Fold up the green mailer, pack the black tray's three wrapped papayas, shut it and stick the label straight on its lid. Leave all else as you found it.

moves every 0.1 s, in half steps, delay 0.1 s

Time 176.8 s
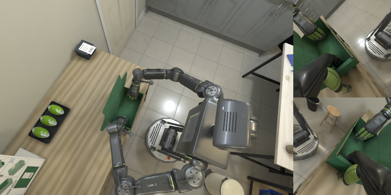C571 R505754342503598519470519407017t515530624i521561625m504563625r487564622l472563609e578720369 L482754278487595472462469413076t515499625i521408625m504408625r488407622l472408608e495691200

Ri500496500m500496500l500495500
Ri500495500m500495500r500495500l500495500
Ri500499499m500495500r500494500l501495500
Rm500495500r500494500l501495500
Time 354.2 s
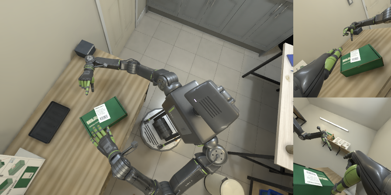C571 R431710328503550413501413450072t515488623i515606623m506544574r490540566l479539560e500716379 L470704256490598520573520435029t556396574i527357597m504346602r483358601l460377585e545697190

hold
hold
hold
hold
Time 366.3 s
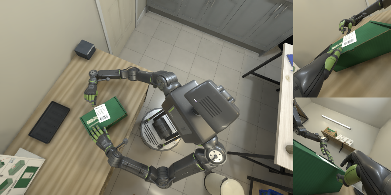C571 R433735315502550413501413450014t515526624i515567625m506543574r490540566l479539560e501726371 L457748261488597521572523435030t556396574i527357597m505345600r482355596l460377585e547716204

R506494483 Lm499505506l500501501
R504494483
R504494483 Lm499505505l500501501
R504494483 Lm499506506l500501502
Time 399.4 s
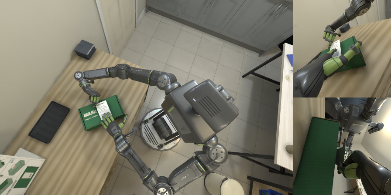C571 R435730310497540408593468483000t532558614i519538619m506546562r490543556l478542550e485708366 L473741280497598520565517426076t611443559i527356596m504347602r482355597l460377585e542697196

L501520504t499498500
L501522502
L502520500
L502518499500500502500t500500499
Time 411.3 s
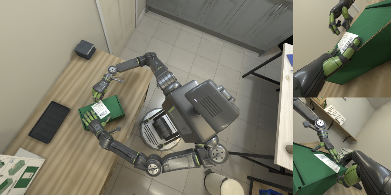C571 R441732323466571438466429438034t515522624i524571625m506571626r490540567l479539560e531717398 L437749281464593506550524417078t614442546i529351590m503346601r482355597l460377585e531700222

R503498488
R502492492
R501490496
R500488498t501502500
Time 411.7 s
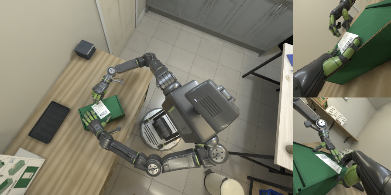C571 R440733321467571437467429437036t514520624i524571625m506571626r490540567l479539560e530717398 L437749281464593506550524417078t614442546i529351590m503346601r482355597l460377585e531700222

R502488499
R502488499t502503500
R502490499t502504500
R501488496
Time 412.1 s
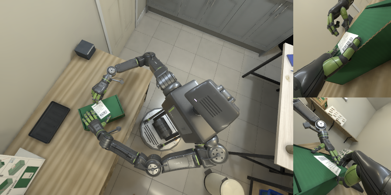C571 R440731321467571437467429437036t514520625i524571625m506571626r490540567l479539560e529717398 L437749281464593506550524417078t614442546i529351590m503346601r482355597l460377585e531700222

R502486492
R500486490t503505500
R502488490
Rt504506499
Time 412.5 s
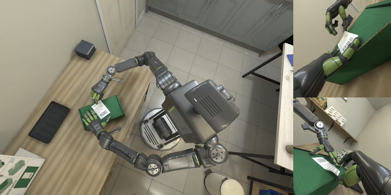C571 R440729320467571437467429437037t513520625i524571625m506571626r490540567l479539560e529715399 L437749281464593506550524417078t614442546i529351590m503347601r482355597l460377585e531700222

Rt505507499
R501498494t506508499
Rt506509499
R503498495500502500500
R501496496500504500500t506510498
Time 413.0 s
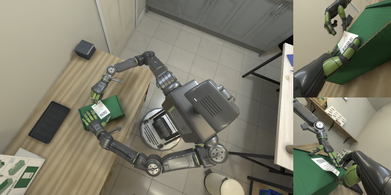C571 R440728320467571438467430437037t513519625i524571625m506571626r490540567l479539560e528715399 L437749281464593506550524417078t614442546i529351590m503347601r482355597l460377585e531700222

R500494498498508500500t507511498
R499492498498510500500e507492506
R500492498500510500500t506510498e506488508
R504496499500510500500e510490509
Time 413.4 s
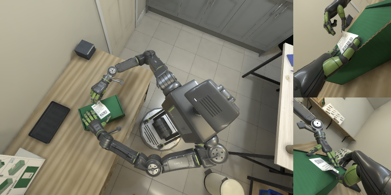C571 R439728320463571440463429439030t515526624i524571625m506571626r490540567l479539560e529714400 L437749281464593506550524417078t614442546i529351590m503347601r482355597l460377585e531700222

R509498498500512500500t505503500
R513500499500514500500t504501500
R513500497500514500500t504500501
R512500493500514500500t504499501
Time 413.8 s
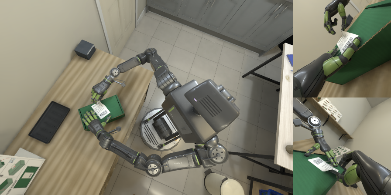C571 R440728320458571443458429443028t516528623i524571625m506571626r490540567l479539560e531711402 L437749281464593506550524417078t614442546i529351590m503346601r482355597l460377585e531700222

R511500490500514500500t504498501
R511502488500514500500t504497500
R512502486500514500500t505496500
R510502486500512498500
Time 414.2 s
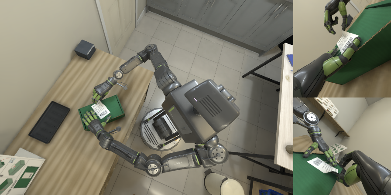C571 R441728319451570449452429449031t513525624i524571625m506571626r490540567l479539560e531702406 L437749281464593506550524417078t614442546i529351590m503346601r482355597l460377585e531700222

R508502483499512498500t508497501
R506502483498512500500
R506502483500510500500t510497501
R506504485500506498500t511497501
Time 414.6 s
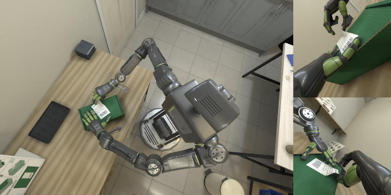C571 R441728317446570453448429453032t511524624i524571625m506571626r490540567l479539560e525691408 L437749281464593506550524417078t614442546i529351590m503347601r482355597l460377585e531700222

Rt512496501
hold
Rt512495501
R506502493t507501501i500495500m500494500
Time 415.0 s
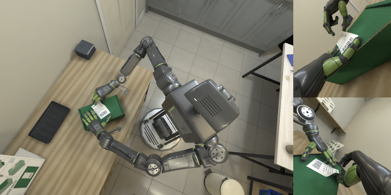C571 R441728317446570454447429454033t513523624i524571625m506571626r490540567l479539560e524690408 L437749281464593506550524417078t614442546i529351590m503347601r482355597l460377585e531700222

R503498495505500495500t503503501
R504494493508500492500t501504501i500495500m500494500
R501494496506500493500t498505500i500495500m500494500
R502500500503500495500t498506500i500495500m500494500
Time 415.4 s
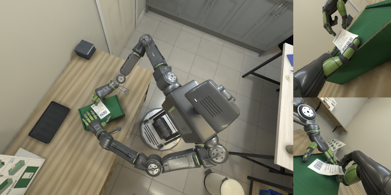C571 R442728316450574456444433451022t516527625i524565625m506564626r490540567l479539560e521684407 L437749281465593506550524417078t614442546i529351590m503346601r482355597l460377585e531700222

R503502503503500497500t499506500i500495500m500494500
R503502503503500497500t500506500i500495500m500494500
R504502501t500506500i500495500m500494500
R504502501502500499500t500506500i500494500m500494500
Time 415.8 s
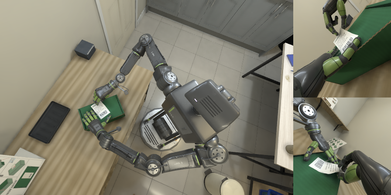C571 R442728316451576458442435450010t515534625i524559626m506557626r490540567l479539560e521684407 L437749281464593506550524417078t614442546i529351590m503346601r482355597l460377585e531700222

R506502501503500497500t500506500i500494500m500494500
R505502503503500497500t500506500i500494500
R505502503503500497500t500505498i499498499m500497498r500500499l500500499
R503502503t501513494i498495497m499493495r500500497l500500498
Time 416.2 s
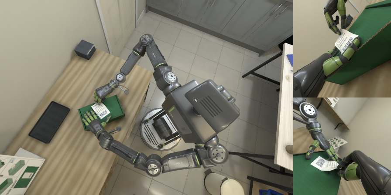C571 R443729317453578459441438448000t515539625i524553626m507553627r490540566l479539560e523685408 L437749281464593506550524417078t614442546i529351590m503346601r482355597l460377585e531700222

R504502501503500497500t502520491i497491495m499489493l501500497
R505502503t503521491i498489495m499487493r500500497
Rr500500497l501501497
Rt502518492r500500497
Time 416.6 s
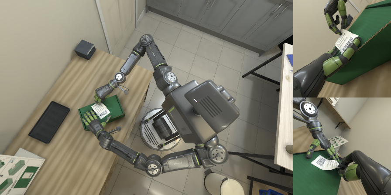C571 R443730317454579460440439448000t516542623i524554625m509553626r490540563l479539557e523685408 L437749281464593506550525417078t614443546i529351590m503346601r482355597l460377585e531700222

Rr500500497l500500498
R508500502m496487493r500500497l500500498
Rl500500498
Rr500501497l500501498
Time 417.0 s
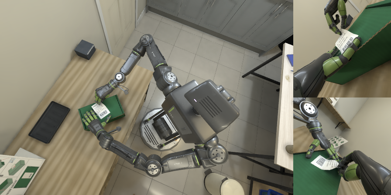C571 R443730317454579460440439448000t516543623i525554625m509553626r490540559l479540554e523685408 L437749281464593506550525417079t614443546i529351589m503346601r482355597l460377585e531700222

hold
hold
Rr499501499l500501499
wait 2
R508496500507500506500r500501499l500501499
R511490497511500515500
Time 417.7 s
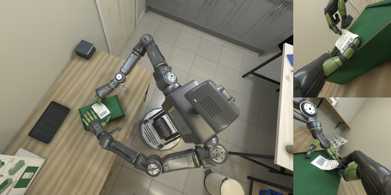C571 R443730317454579460440439448000t516543623i525554625m508553626r490542557l478541552e523685408 L437749281464593506550525417079t614443546i529351589m503346601r482355597l460377585e531700222

R514486495512498517500
R514486495512498517500
R513488497512498519500
R513488497512498519500
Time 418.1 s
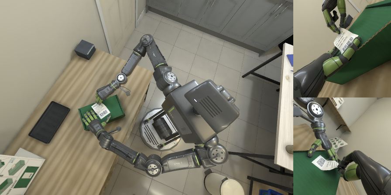C571 R444727316444576467449437441000t516543623i525554625m508553626r490542556l478542551e524686408 L437749281464593506550524417079t614443546i529351589m503346601r482355597l460377585e531700222

R511486497512500519500m496486492r500501500e510512502
R511486497512500519500e510516500
R511486497510498517500e512516501
R511486497508498516500
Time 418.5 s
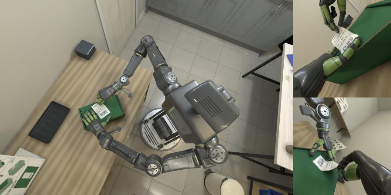C571 R446725315434570473459436436000t517542623i525553625m509553626r490543556l478542551e525689408 L437749281464593506550524417079t614443546i529351589m504346601r482355597l460377585e531700223

R511486498508498516500
R511484498508498516500
R510484494506496516500
R506488491507496514500
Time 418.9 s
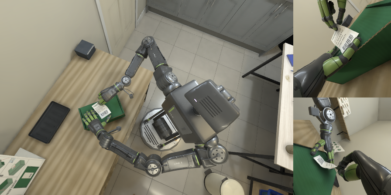C571 R447723315427564475466435432000t516542624i524552625m509552625r490543556l478542551e526690408 L437749281464593506550524417079t614443546i529351589m504346601r482355597l460377585e531700223

R506490491509496514500i497492496
R508490494509498514500
hold
R502496499501500502500
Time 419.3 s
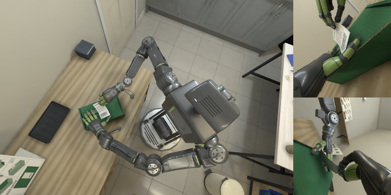C571 R448720314421557477475436427000t516542624i524552624m509551625r490543556l478542551e527691408 L437749281465593506550524417079t614443546i530351589m503346601r482355597l460377585e531700223

R500498498
hold
R500498498500498502500
R500494500495496505500
